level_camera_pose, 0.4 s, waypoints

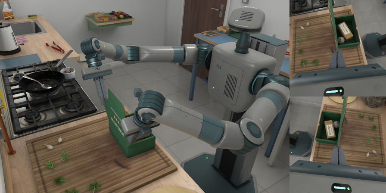R -175 620 965, 24 86 -44, -88 0 -48, 2. L -39 619 716, -24 87 44, 88 0 48, 2. Base. Camera 1686, 1 52 85, 100 -1 0
R456655491524586456412500452002 L490655429476587544588500548002 B500500500

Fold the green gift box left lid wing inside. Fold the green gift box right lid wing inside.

R458655492516587453405500468000 L492655430468586539578500563000
